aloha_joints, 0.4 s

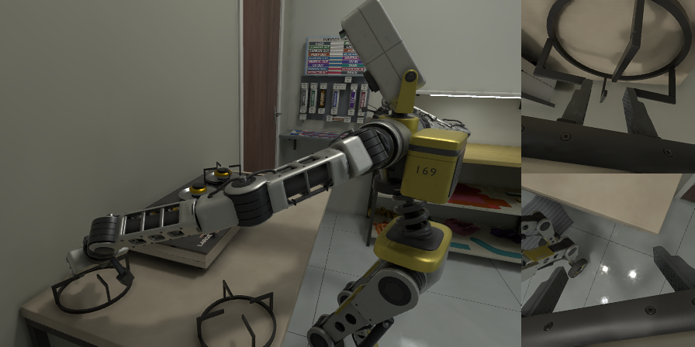R joints 115 116 -93 121 -69 93 -43, 274 -413 233, 28 38 -88, 81 -59 0, 110. L joints 54 68 -62 31 -53 47 -60, 509 678 65, 69 -2 -72, 3 100 0, 40. Torso joints 400. Base. Camera -187 874 517, 61 -73 -32, -77 -64 2
[0.947, 1.179, -1.087, 0.548, -0.927, 0.818, -1.053, 0.36, 2.010, 2.016, -1.618, 2.114, -1.197, 1.621, -0.749, 1.00, 0.400, 0.000, 0.000, 0.000]

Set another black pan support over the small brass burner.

[1.061, 1.265, -1.220, 0.677, -0.936, 0.821, -0.956, 0.45, 2.009, 2.019, -1.621, 2.113, -1.198, 1.619, -0.753, 1.00, 0.401, 0.000, 0.000, 0.000]
